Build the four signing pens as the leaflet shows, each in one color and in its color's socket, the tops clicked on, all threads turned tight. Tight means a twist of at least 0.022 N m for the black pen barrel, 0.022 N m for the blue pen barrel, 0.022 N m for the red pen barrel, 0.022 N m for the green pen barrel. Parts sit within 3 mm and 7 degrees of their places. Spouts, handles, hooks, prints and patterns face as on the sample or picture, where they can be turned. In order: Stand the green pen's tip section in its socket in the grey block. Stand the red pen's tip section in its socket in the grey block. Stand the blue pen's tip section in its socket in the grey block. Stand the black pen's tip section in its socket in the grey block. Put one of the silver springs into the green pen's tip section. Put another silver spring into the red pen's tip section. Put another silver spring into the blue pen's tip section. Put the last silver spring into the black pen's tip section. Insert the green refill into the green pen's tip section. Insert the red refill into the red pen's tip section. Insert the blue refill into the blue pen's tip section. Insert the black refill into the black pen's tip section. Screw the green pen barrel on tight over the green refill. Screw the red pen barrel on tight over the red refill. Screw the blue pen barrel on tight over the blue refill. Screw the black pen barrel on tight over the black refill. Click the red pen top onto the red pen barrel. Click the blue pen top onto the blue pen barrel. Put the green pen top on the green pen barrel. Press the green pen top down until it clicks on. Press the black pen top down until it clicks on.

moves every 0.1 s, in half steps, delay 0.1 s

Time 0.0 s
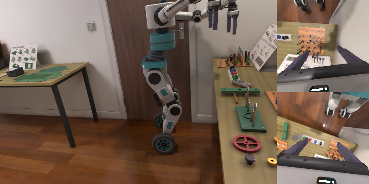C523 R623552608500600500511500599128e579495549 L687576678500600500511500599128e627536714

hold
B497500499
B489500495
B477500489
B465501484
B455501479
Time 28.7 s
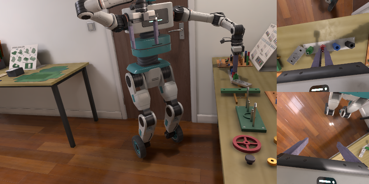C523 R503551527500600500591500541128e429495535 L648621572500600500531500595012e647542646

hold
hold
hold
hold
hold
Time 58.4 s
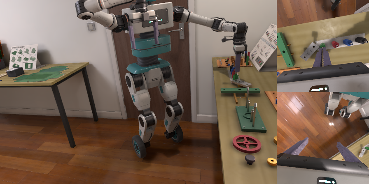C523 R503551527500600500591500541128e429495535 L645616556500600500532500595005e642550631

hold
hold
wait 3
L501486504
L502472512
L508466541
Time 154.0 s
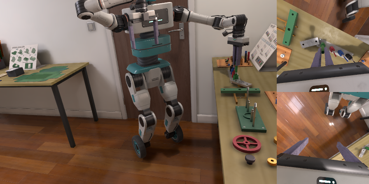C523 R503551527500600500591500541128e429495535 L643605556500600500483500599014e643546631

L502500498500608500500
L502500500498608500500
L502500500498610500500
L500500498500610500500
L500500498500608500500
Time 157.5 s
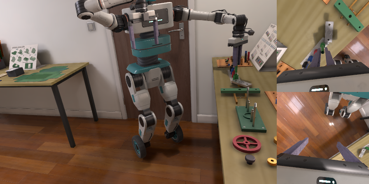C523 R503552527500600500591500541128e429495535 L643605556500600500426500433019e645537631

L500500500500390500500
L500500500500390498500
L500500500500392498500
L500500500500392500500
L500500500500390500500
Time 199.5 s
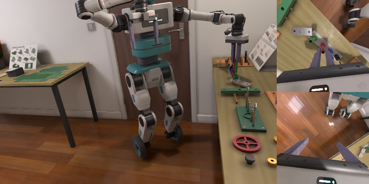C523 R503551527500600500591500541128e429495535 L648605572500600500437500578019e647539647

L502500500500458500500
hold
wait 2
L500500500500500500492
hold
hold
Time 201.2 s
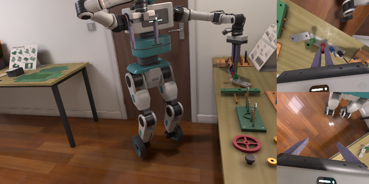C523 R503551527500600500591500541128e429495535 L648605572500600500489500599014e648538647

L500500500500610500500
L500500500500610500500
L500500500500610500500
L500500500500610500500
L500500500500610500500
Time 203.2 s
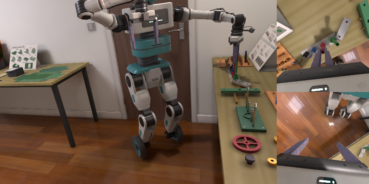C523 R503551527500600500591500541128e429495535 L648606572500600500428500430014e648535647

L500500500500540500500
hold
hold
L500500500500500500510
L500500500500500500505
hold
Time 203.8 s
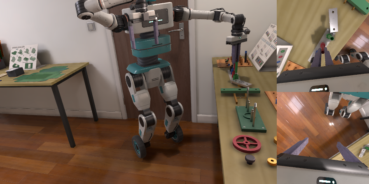C523 R503551527500600500591500541128e429495535 L648606572500600500407500462014e648535646

hold
hold
hold
L500500500500492500500
L500500500500454500500e500496502
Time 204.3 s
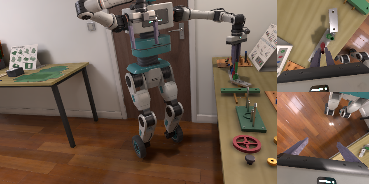C523 R503551527500600500591500541128e429495535 L648606572500600500407500462019e648535646

L500500500500414500500
L500500500500394500500
L500500500500390500500
L500500500500390500500
L500500500500390500500e500500502
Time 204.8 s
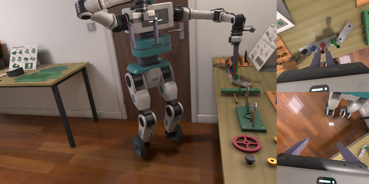C523 R503552527500600500591500541128e429495535 L648606572500600500458500409019e648535647

L500500500500392500500
L500498500500392500500
L500500500502390500500
L500500500502390500500
L500500500500390500500e500498500
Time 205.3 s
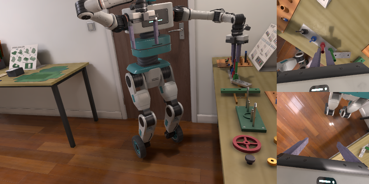C523 R503551527500600500591500541128e429495535 L648605572500600500565500424019e648537647

L500500500500390500500
L500500500500390500500
L500502500502390500500
L500500500500390500500
L500500500500390500500
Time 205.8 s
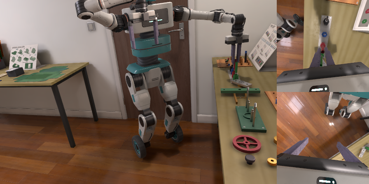C523 R503552527500600500591500541128e429495535 L648605572500600500600500507019e648537647

L500500500500390500500e500500502
L500500500500390500500
L500500500500392500500
L500500500500392500500
L500500500502390500500
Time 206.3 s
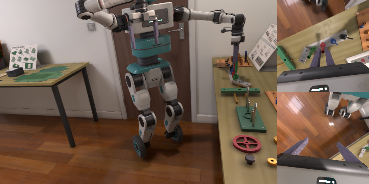C523 R503551527500600500591500541128e429495535 L648606572500600500536500593019e648538647

L500500500500390500500e500500500
L500500500500390500500
L500500500500390500500
L500500500500390500500
L500500500500398500500
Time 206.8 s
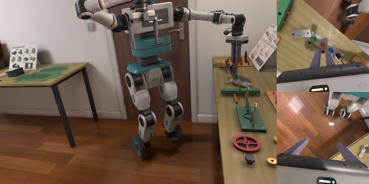C523 R503551527500600500591500541128e429495535 L648606572500600500437500578019e647540647

L500500500500436500500
L500500500
Le502492500
hold
hold
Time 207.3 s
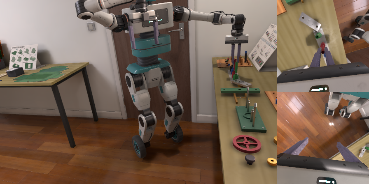C523 R503551527500600500591500541128e429495535 L648606572500600500413500548019e647539647

L500500500500500500492
hold
hold
hold
L500500500500508500500
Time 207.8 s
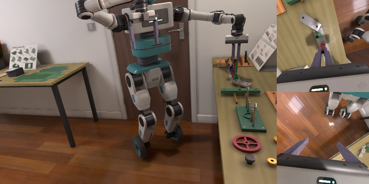C523 R503551527500600500591500541128e429495535 L648606572500600500412500548014e647539647

L500500500500544500500
L500500500500584500497
L500500500500604500506
L500500500500608500500
L500500500500608500500
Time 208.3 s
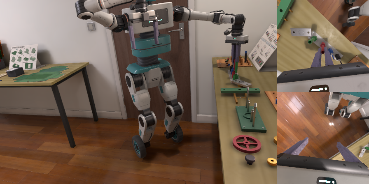C523 R503551527500600500591500541128e429495535 L648606572500600500468500595014e647539647

L500500500500606500500
L502500500500606500500e502492500
L502500500500608500500
L500500500500608500500
L500500500500608500500
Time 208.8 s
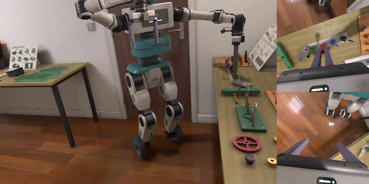C523 R503551527500600500591500541128e429495535 L648606572500600500563500577014e648538647

L500500498500608500500
L500500498500606500500
L500500500500606500500e502490500
L500500500498608500500
L500500500498608500500
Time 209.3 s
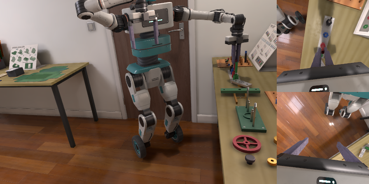C523 R503551527500600500591500541128e429495535 L648606572500600500600500497014e648537646

L500500498500608500500
L500500498500608500500
L500500500500608500500
L500500500498608500500
L500500500500600500500
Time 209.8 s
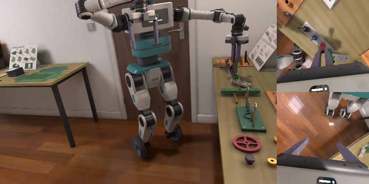C523 R503551527500600500591500541128e429495535 L648606572500600500550500413014e648536647

L502500500500562500500
L500500500500522500500
hold
hold
L500500500500500500510
hold
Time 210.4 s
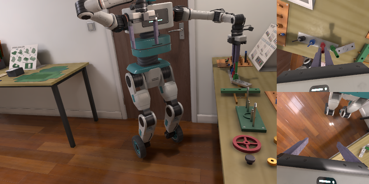C523 R503551527500600500591500541128e429495535 L648606572500600500515500401014e648536647

hold
hold
hold
hold
L500484500
L500464500e504480499
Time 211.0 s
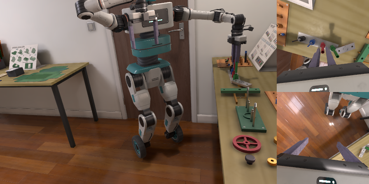C523 R503551527500600500591500541128e429495535 L648604572500600500515500401024e648536647

L502440502500494500500e505474503
L508426509500488500500
L522434531500478500500
L536454552500468500500
L547474565500462500500
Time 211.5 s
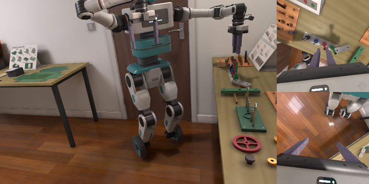C523 R503551527500600500591500541128e429495535 L653588578500600500531500405024e649529653

L549488568500462502500
L549500568500464502500
L552506570502464500500
L552508570502464500500
L550508570500464500500
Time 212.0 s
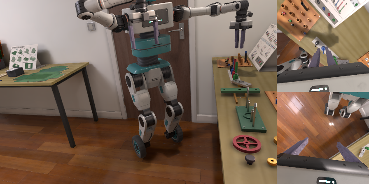C523 R503551527500600500591500541128e429495535 L665588595500600500559500419024e647525667

L550508570500462500500
L552508570500462500500
L552508570502464500500
L552508570502464500500
L549508568500464500500
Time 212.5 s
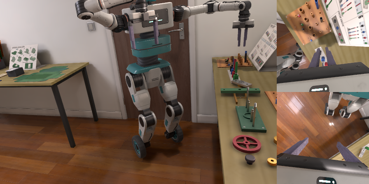C523 R503551527500600500591500541128e429495535 L680590617499600500585501448024e643519681

L549510568500464498500
L552510570500464498500
L550510570500464500500
L550512570502464500500
L549516568502464500500
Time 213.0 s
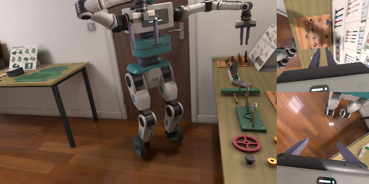C523 R503551527500600500591500541128e429495535 L694593636499600500598500480024e640516687

L551518568500462500500
L549522566500462498500
L548528564502464498500
L546536563502464500500
L538546550500466500500
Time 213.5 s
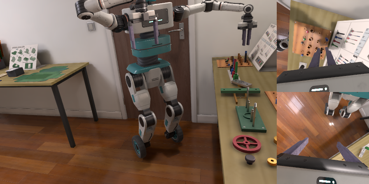C523 R503551527500600500591500541128e429495535 L706599653500600500599500512024e640516686

L527550538500470498500
L514542522502480498500
L506528509502490500500
L502514502
L500504500
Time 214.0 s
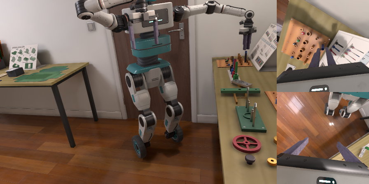C523 R503551527500600500591500541128e429495535 L711610660499600500595501532024e643520681

hold
hold
L500508500
L500516500
L500528500
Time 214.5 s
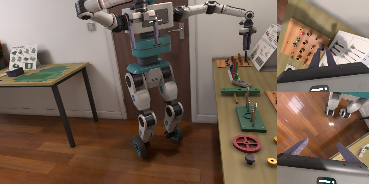C523 R503551527500600500591500541128e429495535 L711611660500600500595500531024e643521681

L500536500
L500530498
L500518500
L500508500
L500504500
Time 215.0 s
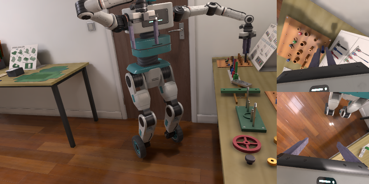C523 R503551527500600500591500541128e429495535 L711618660500600500595500531024e644523679

hold
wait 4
L500498502
hold
L500500500
hold
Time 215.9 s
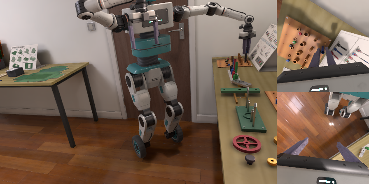C523 R503551527500600500591500541128e429495535 L711618660500600500595500531024e644523679

hold
L500500500500500500476
hold
hold
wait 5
L500482500
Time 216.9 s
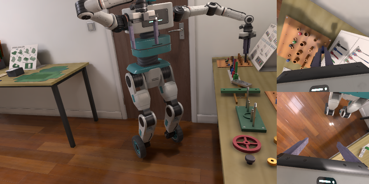C523 R503551527500600500591500541128e429495535 L711618660500600500595500531013e644523679

L498460498500498500500
L490432490500494500500
L482412479500492500500
L468410461500492500500e482480536
L455420445500490500500
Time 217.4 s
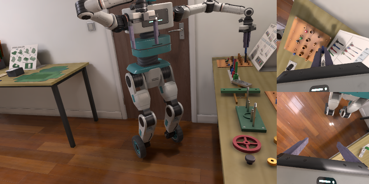C523 R503551527500600500591500541128e429495535 L707599655501600500593499536013e640517686

L445436431498490502500
L437450424498490502500
L434462419500490502500
L432472417500490502500
L431480415498490502500
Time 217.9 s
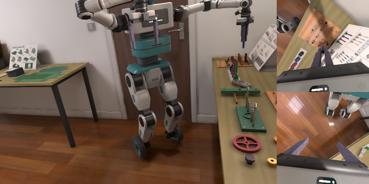C523 R503551527500600500591500541128e429495535 L690586634501600500589499545013e639515689

L431484413498490502500
L429486413500490502500
L429488413500490502500
L429490415500490500500
L429490413498490500500
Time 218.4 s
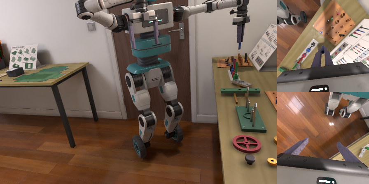C523 R503551527500600500591500541128e429495535 L673582612500600500585499552013e642518682

L431494413498490500500
L433500415500490502500
L440514426500492502500
L453526444500494500500e509516451
L472530469498496500500
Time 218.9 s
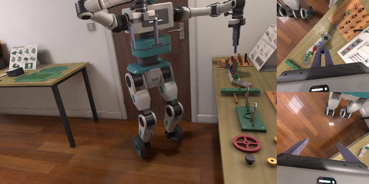C523 R503552527500600500591500541128e429495535 L655583590500600501580500560013e648526665

L490526488
L498520498
L502510500500498500500
L502504500
L500502500
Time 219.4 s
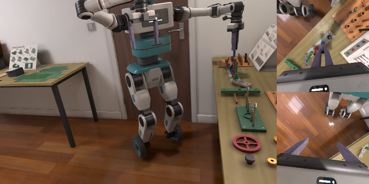C523 R503552527500600500591500541128e429495535 L653588588500600500579500561013e648528662

hold
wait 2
L500508500
L498518500
L498530500
L500540500
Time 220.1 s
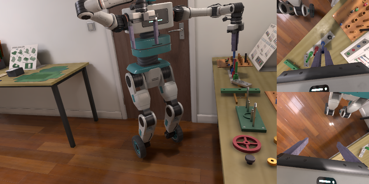C523 R503551527500600500591500541128e429495535 L653591588500600500579500561013e648528663

L502544498
L502542500
L502530500
L500520500
L500512498
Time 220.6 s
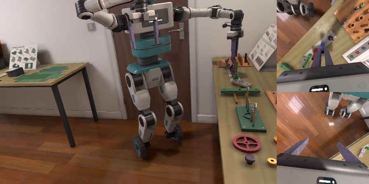C523 R503551527500600500591500541128e429495535 L653601587500600500579500561013e648530662

L500508500
hold
L500502500
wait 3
L500502500
L500504500
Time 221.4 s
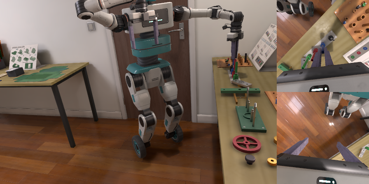C523 R503551527500600500591500541128e429495535 L653603587500600500579500561013e648530662

hold
L500502500500494500500
L500502500500458500500
L500500500500418500500
L500500500500400500500
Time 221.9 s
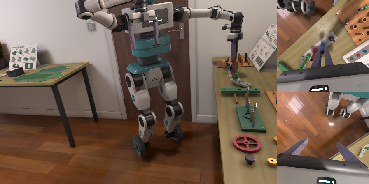C523 R503551527500600500591500541128e429495535 L653604587500600500570500571013e648531662

L500500500500398500500
L500500500500398500500
L500500500500398500500
L500500500500398500500
L500502500500396500500e500496502
